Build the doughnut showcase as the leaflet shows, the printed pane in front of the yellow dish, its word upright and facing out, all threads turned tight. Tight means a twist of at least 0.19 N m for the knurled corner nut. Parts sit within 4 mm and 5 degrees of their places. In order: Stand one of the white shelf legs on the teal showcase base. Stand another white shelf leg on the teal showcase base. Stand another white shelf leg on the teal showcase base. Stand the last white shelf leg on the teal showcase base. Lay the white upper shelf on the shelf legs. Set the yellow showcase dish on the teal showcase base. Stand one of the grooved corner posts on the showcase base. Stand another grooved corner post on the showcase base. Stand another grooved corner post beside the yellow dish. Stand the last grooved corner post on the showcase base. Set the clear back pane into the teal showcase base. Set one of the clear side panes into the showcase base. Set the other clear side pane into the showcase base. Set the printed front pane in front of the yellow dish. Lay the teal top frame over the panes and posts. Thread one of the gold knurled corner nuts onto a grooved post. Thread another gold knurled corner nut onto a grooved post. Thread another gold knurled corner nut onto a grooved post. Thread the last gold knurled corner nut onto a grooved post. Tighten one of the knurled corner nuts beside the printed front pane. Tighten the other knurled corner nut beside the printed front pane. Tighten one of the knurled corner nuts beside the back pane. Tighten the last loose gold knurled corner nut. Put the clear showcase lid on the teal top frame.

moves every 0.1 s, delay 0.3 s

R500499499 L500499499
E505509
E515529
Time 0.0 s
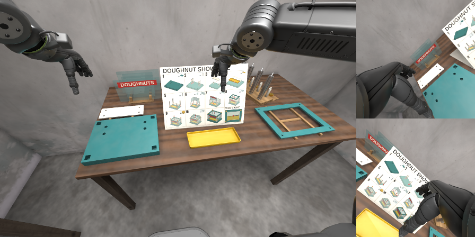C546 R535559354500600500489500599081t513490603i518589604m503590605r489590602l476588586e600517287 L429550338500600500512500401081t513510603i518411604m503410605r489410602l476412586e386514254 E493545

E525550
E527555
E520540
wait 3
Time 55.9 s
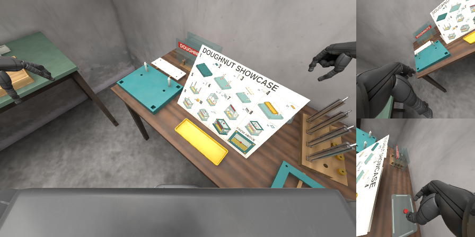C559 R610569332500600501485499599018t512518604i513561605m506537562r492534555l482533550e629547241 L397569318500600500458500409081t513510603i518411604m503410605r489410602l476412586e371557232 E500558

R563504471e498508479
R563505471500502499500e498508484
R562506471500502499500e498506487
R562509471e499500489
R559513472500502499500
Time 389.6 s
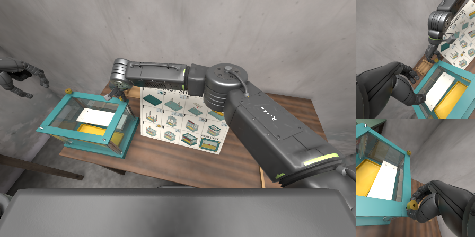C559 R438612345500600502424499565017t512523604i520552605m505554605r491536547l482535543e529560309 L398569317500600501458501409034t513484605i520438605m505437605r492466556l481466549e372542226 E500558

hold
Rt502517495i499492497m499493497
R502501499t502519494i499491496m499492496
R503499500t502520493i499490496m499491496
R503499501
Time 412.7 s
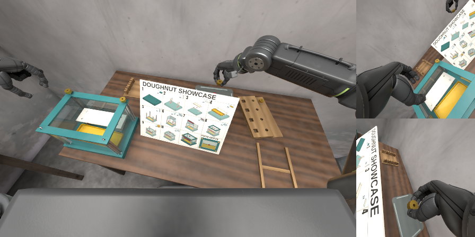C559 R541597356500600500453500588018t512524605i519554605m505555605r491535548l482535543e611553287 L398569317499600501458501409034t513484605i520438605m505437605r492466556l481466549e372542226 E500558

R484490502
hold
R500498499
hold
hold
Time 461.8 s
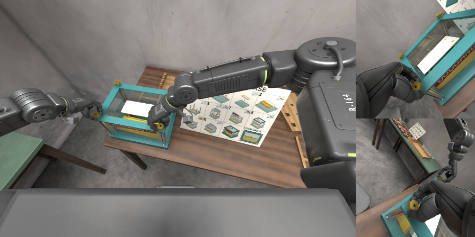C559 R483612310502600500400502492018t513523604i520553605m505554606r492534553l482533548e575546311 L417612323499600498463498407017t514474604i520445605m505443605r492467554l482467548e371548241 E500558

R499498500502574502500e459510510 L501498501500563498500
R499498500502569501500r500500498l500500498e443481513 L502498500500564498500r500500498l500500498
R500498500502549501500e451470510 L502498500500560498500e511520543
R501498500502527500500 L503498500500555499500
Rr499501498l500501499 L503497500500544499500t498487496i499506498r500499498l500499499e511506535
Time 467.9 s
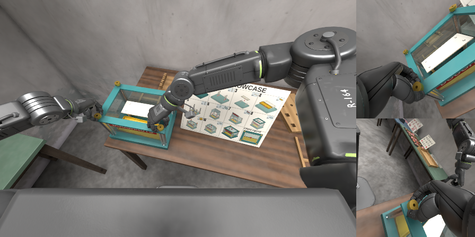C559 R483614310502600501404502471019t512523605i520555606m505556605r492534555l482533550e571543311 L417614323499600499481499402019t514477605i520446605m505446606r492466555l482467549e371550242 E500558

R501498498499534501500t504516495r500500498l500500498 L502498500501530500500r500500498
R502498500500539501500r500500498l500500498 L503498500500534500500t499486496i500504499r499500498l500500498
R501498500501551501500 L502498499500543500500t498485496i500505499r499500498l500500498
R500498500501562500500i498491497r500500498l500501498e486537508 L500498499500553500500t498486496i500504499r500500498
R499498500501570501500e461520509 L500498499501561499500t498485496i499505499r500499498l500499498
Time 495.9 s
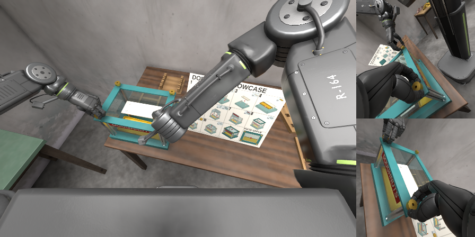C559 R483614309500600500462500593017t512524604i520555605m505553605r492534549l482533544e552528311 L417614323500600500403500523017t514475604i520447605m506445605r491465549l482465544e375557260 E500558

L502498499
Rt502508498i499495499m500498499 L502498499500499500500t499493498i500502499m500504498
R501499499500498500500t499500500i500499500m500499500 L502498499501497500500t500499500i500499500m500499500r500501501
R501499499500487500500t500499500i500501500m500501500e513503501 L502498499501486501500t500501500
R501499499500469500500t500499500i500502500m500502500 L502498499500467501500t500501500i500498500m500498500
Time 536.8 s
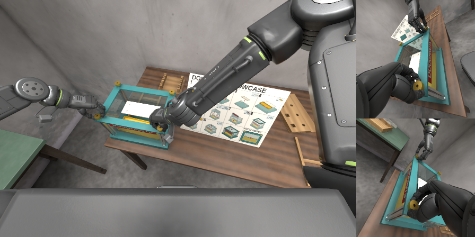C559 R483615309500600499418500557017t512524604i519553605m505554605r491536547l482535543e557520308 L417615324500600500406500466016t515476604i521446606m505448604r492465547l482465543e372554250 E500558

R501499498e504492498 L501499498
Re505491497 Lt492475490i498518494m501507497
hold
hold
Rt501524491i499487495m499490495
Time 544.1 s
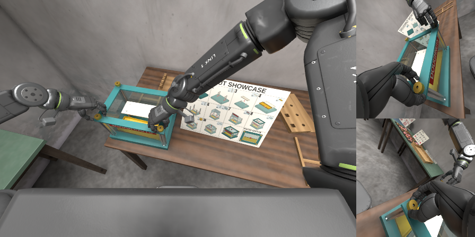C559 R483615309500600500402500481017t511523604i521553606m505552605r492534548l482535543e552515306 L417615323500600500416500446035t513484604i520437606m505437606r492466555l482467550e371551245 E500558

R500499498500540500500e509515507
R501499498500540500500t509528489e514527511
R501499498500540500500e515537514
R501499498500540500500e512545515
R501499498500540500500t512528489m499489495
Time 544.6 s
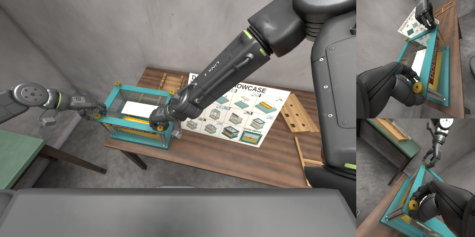C559 R482615310500600500407500536016t509524604i521552605m505552605r492536547l482535543e554515306 L417615323500600500416500446035t513484604i520437606m505437606r492466555l482467550e371551246 E500558

R501499499500540500500
R500499499500538500500t514527489
R500499498501528500500
R500499498501516500500t515527488
R501499499500499500500
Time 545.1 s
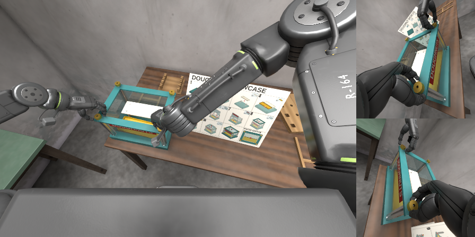C559 R483615309500600499436500577016t508524604i521552605m505553605r492536547l482535543e557529311 L417615323500600500416500446035t513484604i520437606m505437606r492466555l482467550e371551245 E500558

Rt517527488i496486495m499488495
hold
hold
Rt517527488i497484494
Rt513524491i497486495m500490496
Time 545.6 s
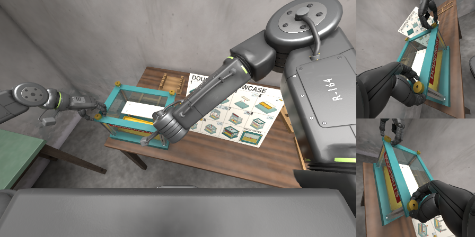C559 R483615309500600500457500590015t508525604i521552605m505553605r492536547l482535543e554532312 L417615323500600500416500446035t513484604i520437606m505437606r492466555l482467550e371551246 E500558

R500500499500499500500t507510497i499494498m500496498
R499501499501497500500t499500500i500501500m500501500
R499501498501483500500t500499500m500502500e516509501
R499500498501466500500t501499500i500502500m500502500e534515500
R500500499500451500500t502499500i500503500m500503500
R501499500500445501500t502496500i500505500m500504500
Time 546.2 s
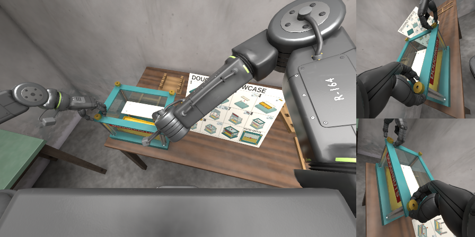C559 R483615309500600500454500589017t508523604i520554606m504553605r492536547l482535543e555532312 L417615323500600500416500446035t513484604i520437606m505437606r492466555l482467550e371551246 E500558

R502499500500456501500t503494500i500506500m500507500r500498502l500500502
Rt504495500i500506500m501504500r500498505l500498504
Rt503498500r500499504l501497504
R501499499500497501500t502501500i500501500r500500503l501498504
R501499499i500499500r500500502l500500502
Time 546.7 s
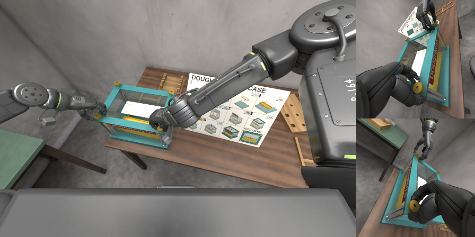C559 R482615309501600500416501554025t509520604i520557605m504558605r492536547l482535543e566532311 L417614323500600500416500446035t513484604i520437606m505437606r492466555l482467550e371551246 E500558

Rl500500502
Rt500504500i500495500m500496500r500500504l500500502 Lt499496500i500506499m500505499
R502499499t500504500i500494500r500500503 L501501499
R503499499t500504500i500494500m500496500 L501502499t500496500i500506500m500505500
Rt500504500i500494499m500496500 Lt500496500i500504500m500504500
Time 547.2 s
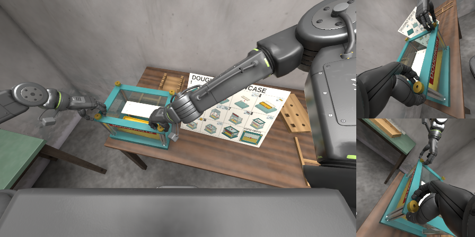C559 R483615309500600500409500541031t512517604i520561605m505561605r492534553l482533548e567531310 L417614323500600500416500446035t513484604i520437606m505437606r492466555l482467550e371551246 E500558

Rt500504500i500494500m500496500 Li500504500m500504500
Rt500499500i500499500m500496500 Lt500496500i500505500m500505500
Rt500503499i499498499m500499499 Lt500496500i500505500m500505500
Rt501515495i498493497m500494497r500500498l500500499 Lt500498500i500501500m500501500
Rt503526491i498487495m499489495l501500498 Lt501486496i499506497m500505497r500500499l500500499
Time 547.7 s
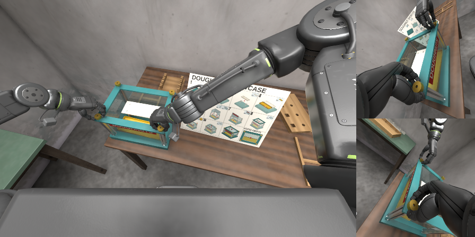C559 R483615309499600500409499541021t513522604i521554606m505556605r492534555l482533550e568531310 L417615323500600500416500446023t513480604i520445605m505444605r492466555l482467550e371552246 E500558

Rt503528489i498485495m499487495r500500497 Lt502475491i498511496m500510495r500500497l500500498
Rl501501498 Lt503477491
Rt503525490r500500498l501500498 Lt503480493l501500498
R501500499500502500500t502518494i497490497m500491497r500500498 L502499499500502500500t503481494r500500498l501500498
R501500499500507500500r500500498l500500498 L502499499500507500500r500500498
R501500499500512500500t501519494r500500498l500500498 L501499499500512500500r500500498l500500498
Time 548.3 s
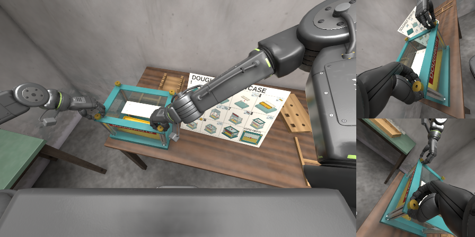C559 R483615309500600500409500541017t513524604i521553605m505554605r492534552l483533547e568531310 L417615324500600500416500446017t512477604i520446605m505447605r492467553l482467548e371552246 E500558

R501500499500516500500t502520493i498488496m500490496r500500498e498509503 L501499499500516500500
R501500500500517500500i498489496r500500498l500500498 L501499500500518500500t502478492i499511496r500500498l500500498
R501500499500517500500t504522492i498488496m500489495 L501499499500518501500t501479493i499512496r500500498
R501500499500517500500t505525490i498487495m500488494r500501498l500501499 L501499499500518501500l500499498
R502500499500517500500t507527489i497486495m499486494 L502499499500518501500t499476491i498514495m499509496r500499499
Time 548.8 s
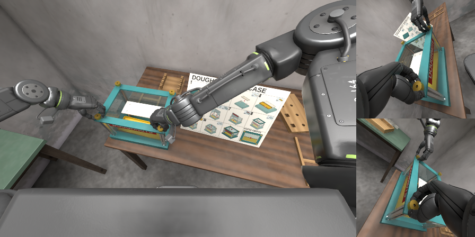C559 R483615309500600500415500552017t511524604i520553605m505555605r492534550l482533545e568533311 L417615324500600500410501457017t514477604i520446605m505448605r492467550l483467545e372552248 E500558

R501499499500517500500 L501499499500518500500t498474489i498516494m499510495
R501499499501517500500r499501499l500501499 L501499498500518500500t497472488m500510495r499499499l500499499
R501499500501517500500t510526489 L501499499500518500500t497473489r499499499
R502500500500518500500e487506502 L502499499500518500500t496474489
R502500500500518500500t513527489r500501500 L502499499500518501500
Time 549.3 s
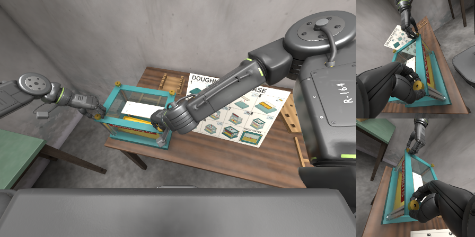C559 R483615309500600500429500571016t507525603i521552605m504555605r492535548l482534543e566537312 L417615324500600500402500481016t517476604i521446605m504449604r492466548l482466543e373555253 E500558

R502499499500518500500 L502499498500518501500
R501499499500517500500t513527489i498485494m500489495 L502499498500518501500t493474489i496516494m500509496r500499499
R500499498500517500500e485503502 L501499498500518500500
R500500499500515500500e483497501 L501499499500516500500t490473488m500507496
Rt515528488 L501499499500511500500
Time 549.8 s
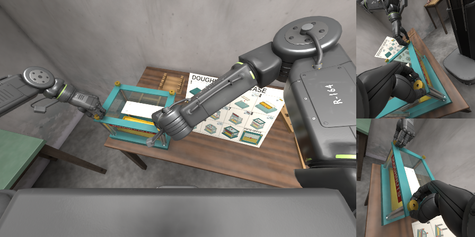C559 R483615309499600500448500586015t507525603i520552605m504552604r492536547l482535543e561539313 L417615324500600500400500506015t520476604i522446605m505451604r491465547l482465543e374557257 E500558

hold
R500499499500502500500 Lt488473488m501506497r500499500
Rt516527488i495485494m500492496
hold
Rt514524491i496486495m500493497 Lt492476490i497514495m500505497
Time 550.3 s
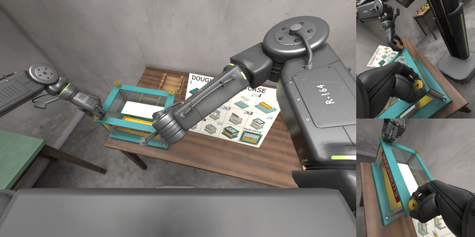C559 R483615309500600500462500592013t507525603i522552605m504551604r492536547l482535543e556539313 L417615324500600500402500521014t520476604i521446605m504452603r491465547l482465542e375558262 E500558

R500499499501499500500t507510498i499494498m500497499 L501499498500500500500t495490497i499506498m500502499
R500500499501496500500t500499500i501500500m500501500 L501499497500497500500t501500500i500499500m500500499
R500500499500484500500i501501500 L501499497500481501500t500501500m500499500
R501500498500468500500t501499500i501502500m500502500e527499497 L501499497500461501500t500502500i500499500m500498500
R501499498500455500500t501499500i501502500m500503500 L501500497500444501500t499502500i500498500m500497500
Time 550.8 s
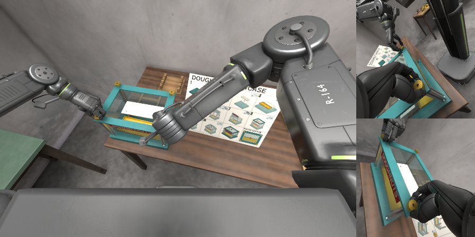C559 R483615309500600500462500592015t506524604i521552605m504551604r492536547l482535543e556539313 L417615324500600500402500521016t519476604i521445605m504451604r492464547l482465542e376558262 E500558

R502499498500449500500t501497500i500505500m500505500 L501500497500437500500t499504500i500495500m500495500
R501499499500447500500t504494500i499506500m501508501r500499504l501498502 L501499498501450499500t496505500i499493500m501491501r500500503l500501503
R501499500500447501500t505495501i498506500m501509501r500499503l500499504 L501499499501470498500t495503500i499492500m501490501r500502505l501502503
R501499500500459501500t504498501i499504500m502506501r500498506 Lt495501500i498494500m502493501r500503504l500501505
R501498501t503500500i499503500m501501500r500499504l500499502 Li499500500m501498500r500501504l500501503
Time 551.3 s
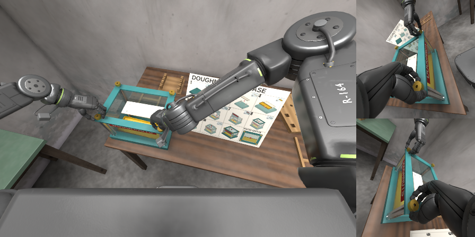C559 R483615309501600500423501563023t507521604i522557605m504556604r492536547l482535543e565537312 L417615323498600499408498462024t519480604i521443605m504445604r492464547l482465543e372554251 E500558

Ri499501500r500499504l500499504 Lt498500500i500503500r500501504
Rt501500500i499500500m500498500 Lr500499503l500500501
Rr500500502 L502499498t499500500m500501500r500500502l500500501
Lr500500501l500500501
Rt501504500i500496500m500497500 Lt499496500i500503500m500504500l501500502
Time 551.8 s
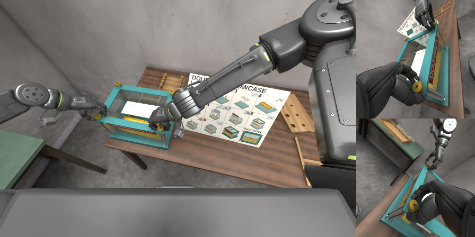C559 R483615309500600500403500525031t512518604i520562605m505562605r492534554l482532548e567527310 L417615324500600500416500446032t514483604i520438605m506438605r492466554l482467548e372552246 E500558

R500500499500500501500i500495500m500496500 Li500504500m500504500
Rt500505500i500495500m500496500 Lt500496500i500504500m500504500
R501500499t500504500i500495500m500496500 Lt500499500i500504500m500504500
Rt500499500i500495500m500496500 Lt500501500i500504500m500504500
Ri500495500m500496500 Li500504500m500504500
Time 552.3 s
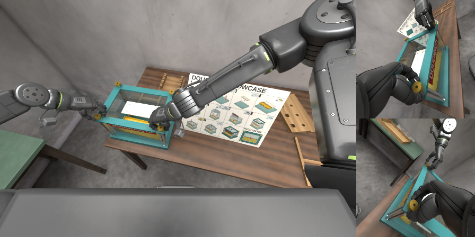C559 R483615309500600500403500525025t513520604i520558605m505558605r492534555l482532550e566527310 L417615323500600500416500446026t513480604i520442605m506442605r492466555l482467550e371552246 E500558

Ri500500499m500498500 Li500504500m500504500
Rt501510498i499495499m500497499r500500499 Li500504500m500499500
Rt502522494i498490497m500492497r500500498l501501498 Lt501492499i499503499m500503499
Rt503530489i498485495m499487494 Lt502480495i498508497m499508496r500500498l500500498
Ri498485494r500500497 Lt502474491i498511495m499512495
Rt502528489i498484494m499485494l501500498 Lt501480494i499509497m499509497r500500497
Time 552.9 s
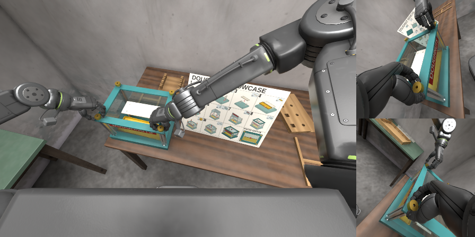C559 R483615309499600500403499525021t513521604i520554605m505555605r492534555l482532550e567528310 L417615323500600500416500447022t512481604i520447605m506446605r492466555l482467550e371552246 E500558

R501499499500502500500r500500498 L501499499500502501500i499511497m500510497l501500498
R501499499500507500500t502528488r500500498l500500498 L501499500500507501500m500510496r500500498
R501499499500511500500r500500498l500500498 L501499500500512500500r500500498l501500498
R501499499500514500500 L501499499500515500500t501477492i498512496m499511495r500500498l500500498
R501499499500516500500m500486493r500500498l500500498 L501500499500516500500t500476491i498513495m499512495r500500498
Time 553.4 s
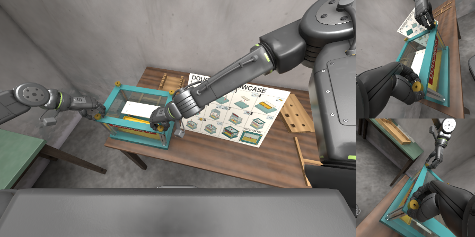C559 R483615310499600500403499525017t513524604i521552605m504553605r492534552l483533547e567528310 L417615323500600500415500447018t513478604i520448605m505447605r492466553l482467548e371552246 E500558

R501500499500516500500e500513502 L501500499500516500500t500475491r500500498l500500498
R501500499500516500500 L501500499500516500500t501473489i497515494m500512494r500500498
R501499499500516500500t506528488r500501499l500501499 L501499499500516500500t500472489r500499498l500499499
R501499500500517500500 L501499499500516500500l500499499e503503514
R501499500500517500500 L501499499500517501500t499473489i498516494m500511495
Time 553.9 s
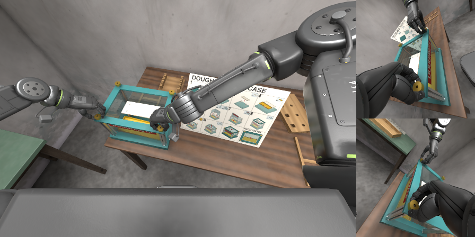C559 R483615309500600500409500541016t511524604i521552605m505554606r492534549l482533544e569534311 L417615324500600500408500462017t514478604i521448605m504449605r492467550l482467545e372554249 E500558

R502499500500517500500t510528488m499484492r499501499l500501499 L501499498500517501500
R501499499500516500500 L501499498500517501500t498473489i498517493m500510495r499499499l500499499
R501499499501516500500 L501500498500516500500
R501499499501516500500 L501500498500516500500
R501499499501515500500t513528488r500501499 L501499498500515500500
